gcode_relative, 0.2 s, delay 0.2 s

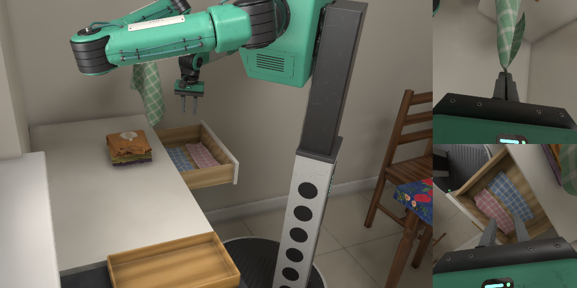R 411 -82 938, 0 0 -100, 94 33 0, 33. L 525 48 1236, 71 -26 -65, 33 94 -1, 2. Base. Camera -249 1272 1633, 32 -81 -49, -91 -40 7

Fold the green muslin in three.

T1 G91 G1 X-0.1 Y0.4 Z0.1
T2 G91 G1 X-0.2 Y0.4 Z0.0 A0.0 B0.0 C0.0 S0.0
M100 (base) 9.8 6.4 6.9
